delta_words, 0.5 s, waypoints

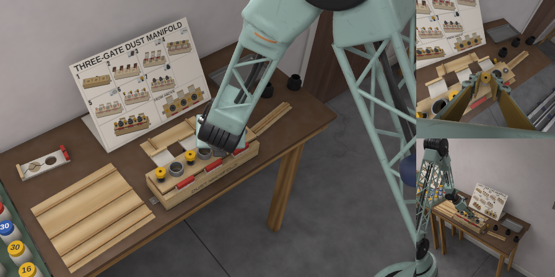R 42 969 820, 1 79 61, 100 0 -1, 28. Camera 1117, 1 77 64, 100 -1 0

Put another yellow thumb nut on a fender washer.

R right 2 down 4 away 1 tipnear 1 close 10
